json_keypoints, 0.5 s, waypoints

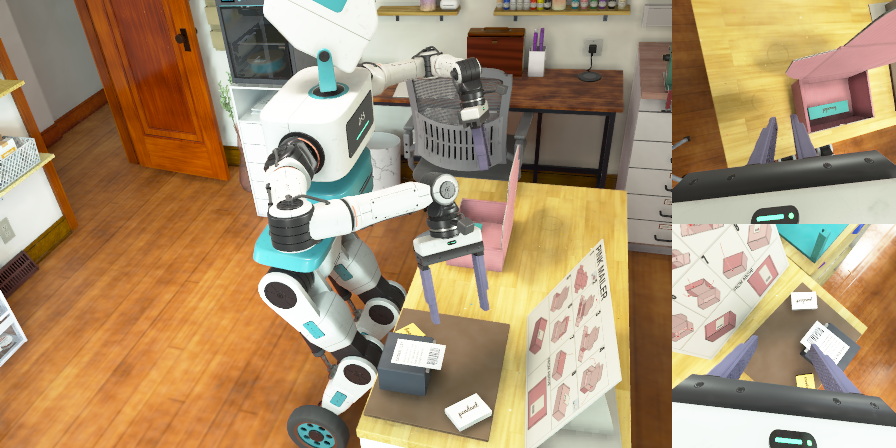R 464 -399 925, 22 -31 -93, -83 -56 -1, 96. L 426 196 923, 24 -26 -94, -5 -97 25, 26. Base. Camera 641 -1372 1846, -33 75 -57, 94 33 -11
{"right": {"points": [438.0, -361.8, 1036.1, 512.0, -366.7, 925.4, 416.1, -431.5, 924.7]}, "left": {"points": [397.3, 226.9, 1035.8, 424.8, 173.7, 929.3, 427.2, 217.8, 917.7]}, "base": [0.0, 0.0, 0.000]}

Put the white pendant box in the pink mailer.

{"right": {"points": [458.0, -496.1, 1027.8, 535.2, -491.1, 919.3, 453.2, -572.8, 918.9]}, "left": {"points": [397.2, 226.5, 1035.7, 424.6, 173.5, 929.2, 427.0, 217.6, 917.6]}, "base": [-0.1, 0.0, 0.000]}
